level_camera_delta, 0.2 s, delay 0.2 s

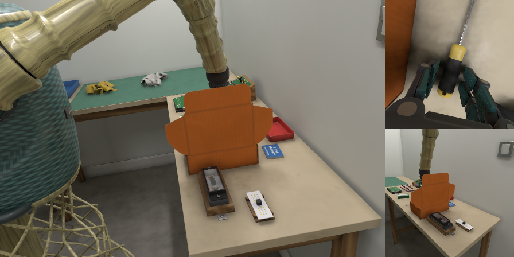R 56 522 1074, 0 100 0, -12 0 99, 50. Camera 549, -5 42 91, 99 12 0

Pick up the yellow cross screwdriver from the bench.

R500504500500500500500
